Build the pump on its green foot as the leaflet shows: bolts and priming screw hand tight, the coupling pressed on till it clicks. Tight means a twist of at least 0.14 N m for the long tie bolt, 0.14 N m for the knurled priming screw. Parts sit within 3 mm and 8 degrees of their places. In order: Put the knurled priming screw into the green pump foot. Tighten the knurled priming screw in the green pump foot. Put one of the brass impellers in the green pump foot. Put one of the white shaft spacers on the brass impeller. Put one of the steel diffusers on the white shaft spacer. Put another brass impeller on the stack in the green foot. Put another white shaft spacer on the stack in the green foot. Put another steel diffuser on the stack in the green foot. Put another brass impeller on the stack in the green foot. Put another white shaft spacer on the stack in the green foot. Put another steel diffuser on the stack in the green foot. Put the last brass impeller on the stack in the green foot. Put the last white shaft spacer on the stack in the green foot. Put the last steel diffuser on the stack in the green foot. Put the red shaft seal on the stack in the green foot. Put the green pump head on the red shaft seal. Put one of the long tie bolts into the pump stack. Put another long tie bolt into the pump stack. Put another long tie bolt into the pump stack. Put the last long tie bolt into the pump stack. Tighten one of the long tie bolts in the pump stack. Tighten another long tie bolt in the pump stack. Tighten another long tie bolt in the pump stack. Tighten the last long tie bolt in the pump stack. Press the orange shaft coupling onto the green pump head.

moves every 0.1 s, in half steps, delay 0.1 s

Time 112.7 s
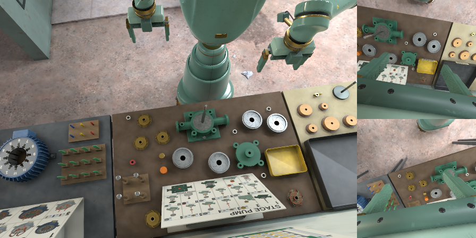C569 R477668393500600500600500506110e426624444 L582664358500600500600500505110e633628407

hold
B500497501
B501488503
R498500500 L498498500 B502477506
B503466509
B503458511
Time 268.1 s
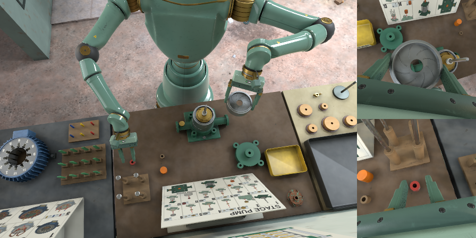C569 R445760299510571430401500486038e408693397 L555707345482584449406500534096e629670398

L395488503500508500500e429470429
L401496502498508501500e428478438
L418498501499508503500e442486455
L443498501
L472496504
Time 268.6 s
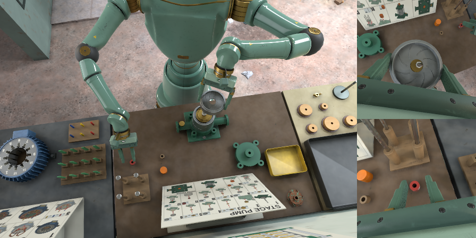C569 R444760299510571430401500486038e408693397 L530705345478584450408500540096e613664383

L491498503
hold
hold
hold
hold
hold
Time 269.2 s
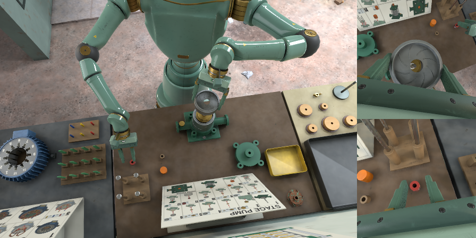C569 R445760299510571430401500486038e408693397 L527705345478584450408500540096e611664383

hold
L501498504
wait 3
L500512500
L500530500
L501546502
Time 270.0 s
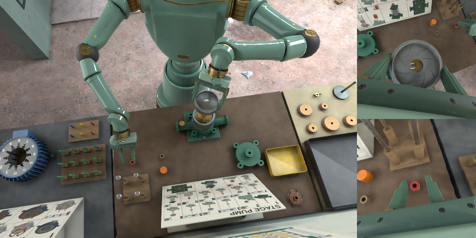C569 R445760299510571430401500486038e408693397 L527707345478584450408500540096e612666382

L501556502
L501564504
L501568504
L501560504
L501548502
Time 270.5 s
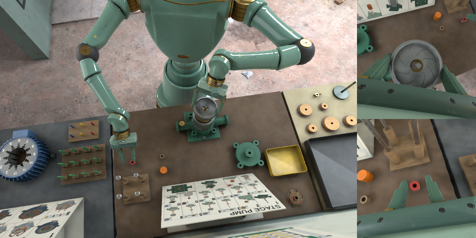C569 R445760299510571430401500486038e408693397 L527724345478584450408500540096e612676381

L501530502
L501518502
hold
L501500502
hold
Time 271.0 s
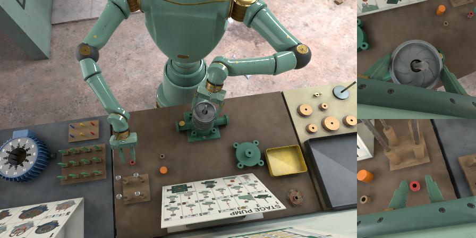C569 R445760299510571430401500486038e408693397 L528731345478584450408499540096e612680381

hold
R509508497
R516518492 L501498504
R516528492 L501502504
R509532497 L501506502
R504530501497500499500 L499506503
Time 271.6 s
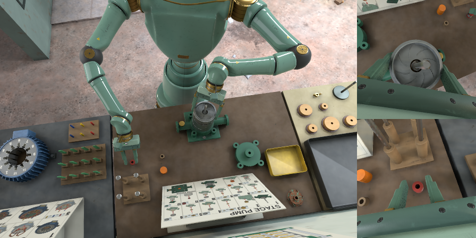C569 R448765297510571430401500486038e412697395 L528732345478584450408499540096e612680381

R501524502 L499506503
R501516502 L501506502
R501508502 L501506502
L501504502
R500500500 L501500502497500499500
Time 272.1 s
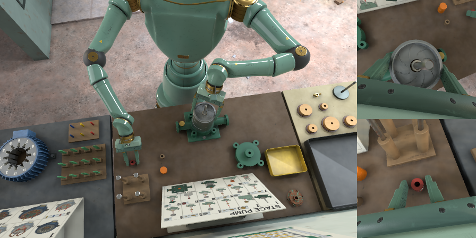C569 R448770297510570430401500486038e413699396 L528734345478584450408499540096e612682381

hold
hold
R501498502500500500462 L501500502500502500514
hold
hold
